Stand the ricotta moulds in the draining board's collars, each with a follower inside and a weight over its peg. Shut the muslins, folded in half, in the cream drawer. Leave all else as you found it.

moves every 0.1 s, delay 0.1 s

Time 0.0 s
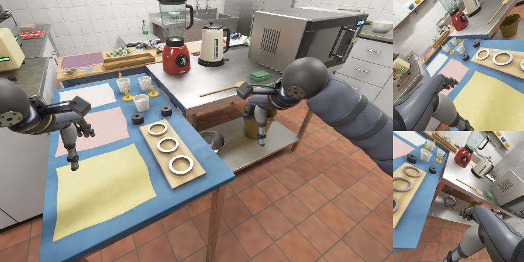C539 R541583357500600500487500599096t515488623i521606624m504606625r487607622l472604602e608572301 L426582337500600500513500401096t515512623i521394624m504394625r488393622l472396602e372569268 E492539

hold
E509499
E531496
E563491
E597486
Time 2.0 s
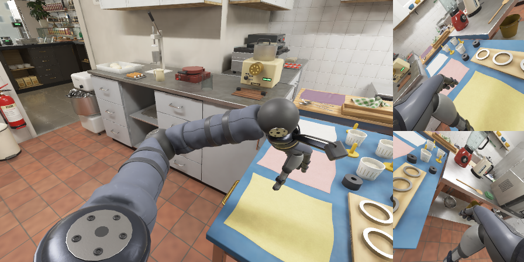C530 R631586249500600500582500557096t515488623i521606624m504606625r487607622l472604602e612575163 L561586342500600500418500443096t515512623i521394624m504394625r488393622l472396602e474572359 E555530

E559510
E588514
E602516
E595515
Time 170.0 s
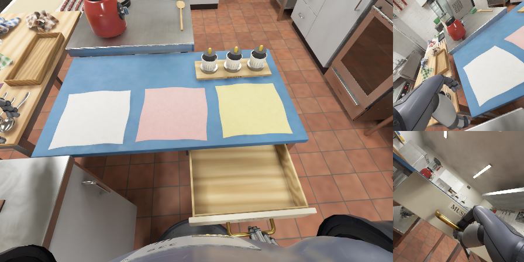C558 R542665260495564576495424564000t516543623i518553625m506546624r490543556l478542551e609609228 L374601320500600500516500401066t515494625i523413625m506412626r490460566l478461560e361545217 E495558

R500496480e499497486
R500496485e499497490
hold
hold
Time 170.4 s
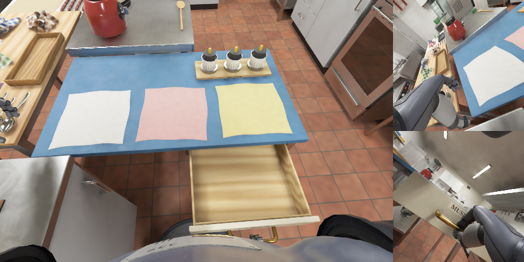C558 R542665255495564576495423564000t516543623i518553625m506546624r490543556l478542551e608608224 L374601320500600500516500401066t515494625i523413625m506412626r490460566l478461560e361545217 E495558

hold
Rt501514495i502492497m499494497
Rt501500500i500499500m500499500
Rt500499500i499501500m500501500
Rt500498499i498502499m501502499
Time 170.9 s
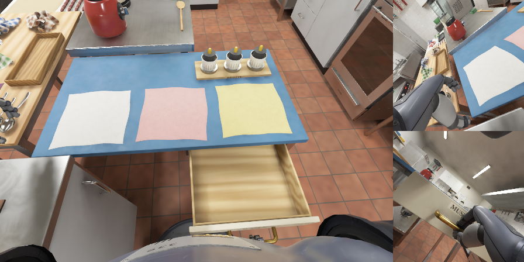C558 R542664255495564576495423564000t516541624i519555626m506549626r490543556l478542551e608608224 L374601320500600500516500401066t515494625i523413625m506412626r490460566l478461560e361545217 E495558

Rt499497499i499503499m500503498
Rt499492500i500508500m500510499r500499502l500499501
R500498497t499481501i501516500m500520499r500499504l501497503
Rt499481501i502515500m500525498l500499504
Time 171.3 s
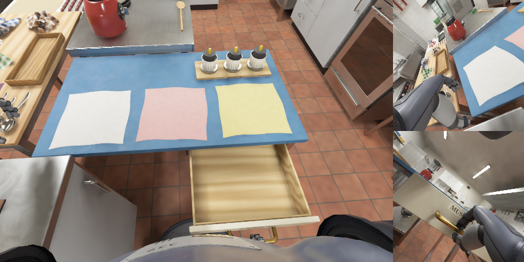C558 R542664255495564576496423564009t515535623i518561625m506558625r490542557l478541552e608608224 L374601320500600500516500401066t515494625i523413625m506412626r490460566l478461560e361545218 E495558

Rt500488501i504510500m500517499r500499506l500499503
Rm500505500l500501504
Ri503501500m500498501r500499505
Rm500497501r500500502l501500502
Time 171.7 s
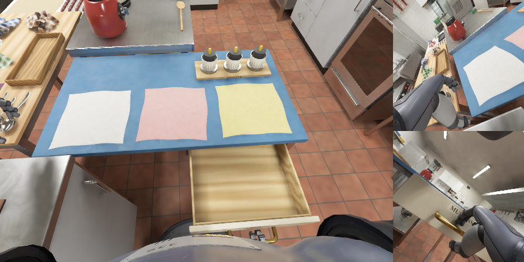C558 R542664254495564576496423564041t515519624i522574625m506577624r490541564l478540557e608608224 L374601320500600500516500401066t515494625i523413625m506412626r490460566l478461560e361545218 E495558

Rr500500502l500500501
hold
Rl500500501
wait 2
R500496495l501499501e501497492 L505500502t500492500i500509500m500509499
R501492489e502493486 L510501504500501500500t500488500i500513500m500512499
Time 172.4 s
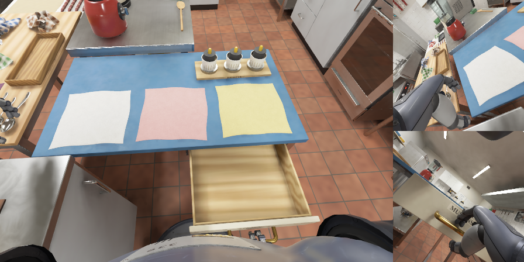C558 R542664254495564576496423564040t515519625i524574625m506575625r490540566l478540559e608608224 L374601320500600500516500401066t515494625i523413625m506412626r490460566l478461560e361545218 E495558

R502487484e504491487 L516501506500502500500t500489500m500511500
R503482483500498500500e507489492 L520502508500502500500t500497500m500505500
R508477490499496500500 L525503511500503500500t500497500m500502500
R516473498497494500500 L529504513500504500500i500502500m500502500
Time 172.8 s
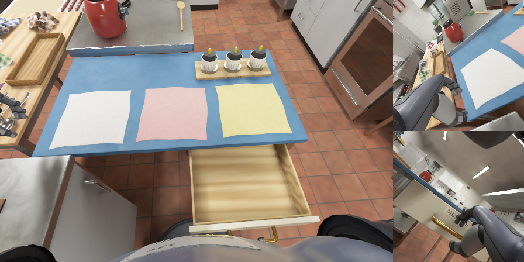C558 R543657248494565576494424564040t515519625i524574625m506575625r490540566l479539560e612602220 L381602323500600500513500401043t515483625i523426625m506425625r490460566l478461560e360547224 E495558

R523474503495493500500 L533504514500504500500t500491499i500505500m500505499r500500498l501500498
R527477505494493499500 L535505514500503500500t500499500i500499500m499500500r500500501l501500500
R529480505494492499500 L536505514500503500500m500498500r500500501
R530481505494492499500 L536505514500504500500l500500501
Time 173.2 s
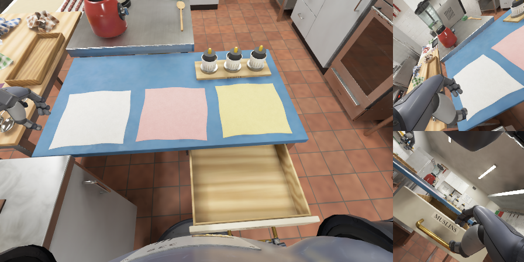C558 R551648248488570571488428568040t515519625i524574625m506575625r490540566l479539560e622591225 L393604328500600500509500400034t515477624i523429625m506428625r490460565l479461559e359549231 E495558

R530482506494493499500 L536504514500504500500
R530483508493494498500 L537504514500503500500
R530484511493494498500 L537505513500503500500
R529485516493494498500 L537506513500503500500
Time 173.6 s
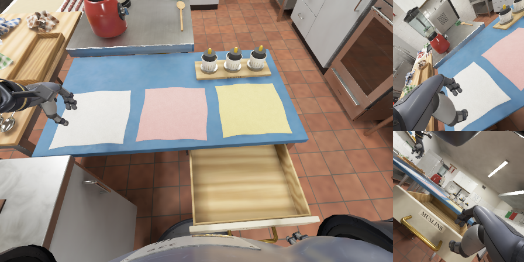C558 R563641251482577562479436574040t515519625i524574625m506575625r490540566l479539560e633573236 L409606334500600500504500400040t515480625i523425625m506425625r490460566l479461560e360553245 E495558

R527486522493495497500 L537506513500503500500e507507534
R525487527494496497500 L537505513
R523489530494497498500 L537505512501502500500
R521490532494497498500 L537505511500503500500
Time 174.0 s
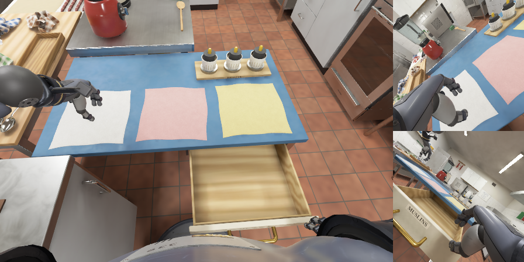C558 R575635259481583552471445578040t515519625i524574625m506575625r490540566l479539560e636552248 L425608339500600500500500400040t515480625i523425625m506425625r490460566l479461560e364556261 E495558

R519491534494497497500 L537505511
R516491536494497497500 L538505511501502500500
R513492537493498497500 L538505511501502499500e521507533
R510493537493498497500 L537505511500502500500
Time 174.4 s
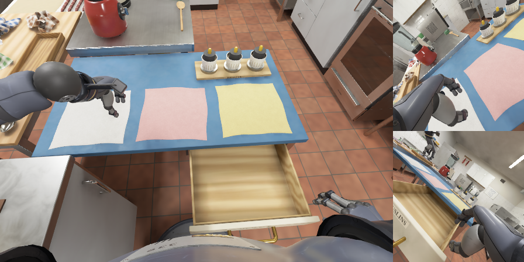C558 R583631273481588543465453581040t515519625i524574625m506575625r490540566l479539560e634533257 L441610344500600500496500400040t515480625i523425625m506425625r490460566l479461560e371561276 E495558

R505493538493499496500e488469504 L538504510500502500500
R501494539493500496500e490472499 L538504510501502500500
R499494539493501497500 L538505510501502500500
R497494538493501497500 L538505510501502500500
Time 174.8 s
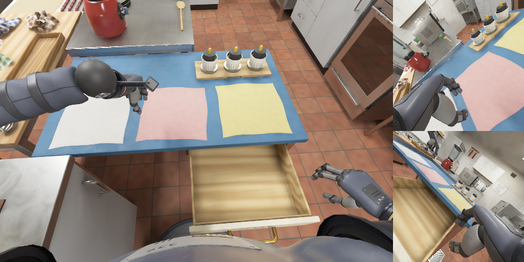C558 R586629289485593532462464585040t515519625i524574625m506575625r490540566l479539560e629518260 L457612349500600500493500400040t515480625i523425625m506425625r490460566l479461560e381564289 E495558

R496495538493501496500 L538505510500502500500e529505525
R496495539493502496500 L538505510500502500500e530505523
R497495539493503497500 L538505510e530505521
R497496539493503497500e494495514 L538506509501502499500e532505519
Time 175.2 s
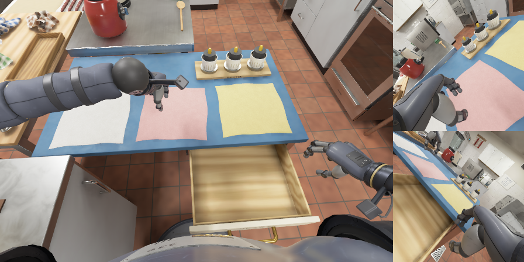C558 R585627305490597522462476589040t515519625i524574625m506575625r490540566l479539560e627513260 L473615353500600501490501400040t515480625i523425625m506425625r490460566l479461560e394566300 E495558

R496497539493503497500e491495522 L538506509
R496497540494503497500e487494529 L538507510
R496497542495503498500e484493533 L538508510500501500500
R496498542496503498500 L538508509
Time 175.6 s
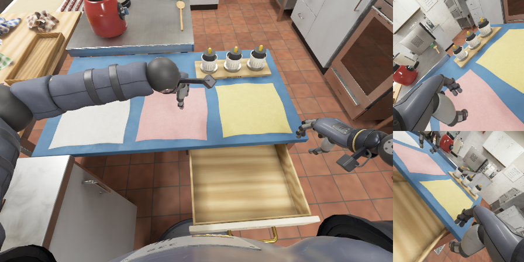C558 R584625322495599512465487593040t515519625i524574625m506575625r490540566l479539560e623510269 L490617357500600501489501401040t515480625i523425625m506425625r490460566l479461560e409569308 E495558

R496499543496503498500 L538508508501501500500
R495499543497503499500e483501529 L537508508
R494500543498503499500e486505526 L535508508
R494501541499503499500e486507525 L533508507
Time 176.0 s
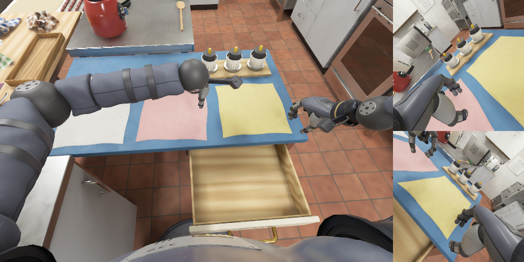C558 R582625340498600505469494595040t515519625i524574625m506575625r490540566l479539560e615509283 L506621361500600502487502401040t515480625i523425625m506425625r490460566l479461560e425571312 E495558

R494502538499503500500e485507524 L531508506
R494502535499502500500e484507523 L528508506
R494503532499502500500e485507521 L525508505
R494504529500502499500e487509519 L522509504
